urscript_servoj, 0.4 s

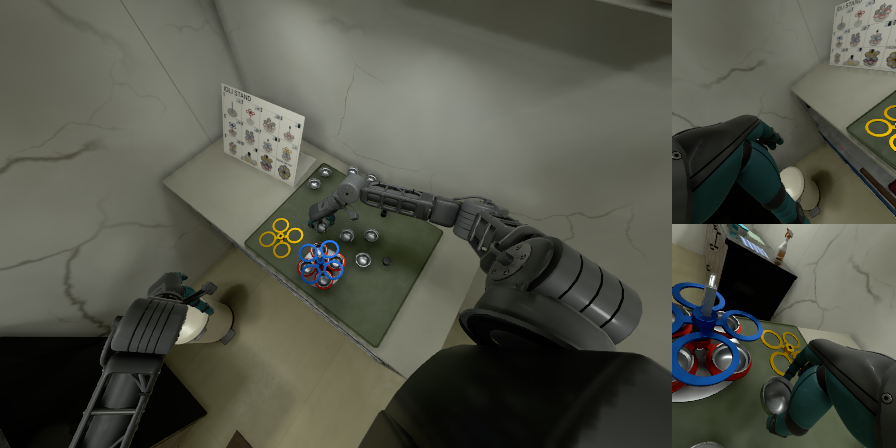R joints 6 47 -23 93 70 -50 -41, 490 -304 912, 1 1 -100, 67 75 2, 32, tips 15 14 124, 16 78 126, 7 44 70, -10 41 62. L joints 49 37 -61 115 28 -87 63, 527 102 1107, 0 0 -100, -100 0 0, 96, tips 15 12 123, 21 -106 124, 4 -106 125, -13 -107 122. Torso joints 529. Base. Camera 201 -48 1673, 29 -35 -89, -76 -65 0
servoj([0.1127, 0.8198, -0.3969, 1.6197, 1.2223, -0.8797, -0.7137]) # right
rq_move(171) # right
set_thumb([0.015, 0.014, 0.124]) # right
set_index([0.016, 0.078, 0.126]) # right
set_middle([0.007, 0.044, 0.070]) # right
set_ring([-0.010, 0.041, 0.062]) # right
servoj([0.8518, 0.6431, -1.0646, 2.0045, 0.4829, -1.5243, 1.0931]) # left
rq_move(0) # left
set_thumb([0.015, 0.012, 0.123]) # left
set_index([0.021, -0.106, 0.124]) # left
set_middle([0.004, -0.106, 0.125]) # left
set_ring([-0.013, -0.107, 0.122]) # left
set_torso([0.529])
set_base([0.000, 0.000, 0.0000])

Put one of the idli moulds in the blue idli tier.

servoj([0.1043, 0.8640, -0.3789, 1.7559, 1.1830, -0.9279, -0.5820]) # right
rq_move(209) # right
set_thumb([0.016, 0.032, 0.122]) # right
set_index([0.017, 0.061, 0.123]) # right
set_middle([0.007, 0.044, 0.066]) # right
set_ring([-0.010, 0.042, 0.058]) # right
